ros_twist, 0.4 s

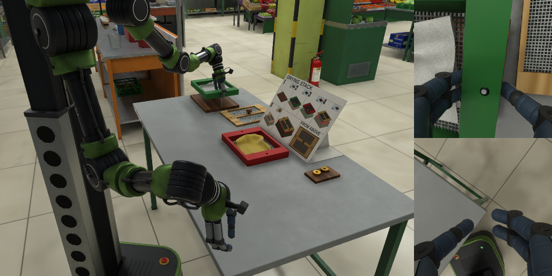R 503 -394 151, 26 0 -97, -33 -94 -9, 22, tips 0 -20 146, 12 19 146, -12 19 147. L 367 791 106, 5 26 -96, 48 -85 -21, 39, tips 0 28 145, 12 -28 147, -12 -27 146. Base. Camera 544 -994 746, -13 88 -46, 99 14 -1

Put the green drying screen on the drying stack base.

right_twist: {linear: {x: 0.000, y: 0.000, z: 0.000}, angular: {x: 0.00, y: 0.00, z: 0.00}}
right_gripper: {position: 0.023}
right_thumb: {thumb_x: 0.000, thumb_y: 0.000, thumb_z: 0.000}
right_index: {index_x: 0.000, index_y: 0.000, index_z: 0.000}
right_middle: {middle_x: 0.000, middle_y: 0.000, middle_z: 0.000}
left_twist: {linear: {x: -0.002, y: 0.000, z: -0.099}, angular: {x: 0.00, y: 0.00, z: 0.00}}
left_gripper: {position: 0.023}
left_thumb: {thumb_x: 0.000, thumb_y: -0.003, thumb_z: -0.003}
left_index: {index_x: 0.000, index_y: 0.000, index_z: 0.000}
left_middle: {middle_x: 0.000, middle_y: 0.000, middle_z: 0.000}
cmd_vel: {linear: {x: 0.000, y: 0.000}, angular: {z: 0.000}}
